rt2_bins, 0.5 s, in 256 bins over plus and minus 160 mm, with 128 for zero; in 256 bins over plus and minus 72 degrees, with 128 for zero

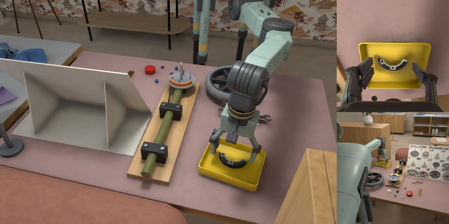R 891 -189 842, 0 0 -100, 48 88 0, 92. Base. Camera 1403 -389 1459, -75 4 -66, 7 100 -3

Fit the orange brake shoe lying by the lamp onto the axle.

0 96 98 208 127 128 136 58 128 128 128
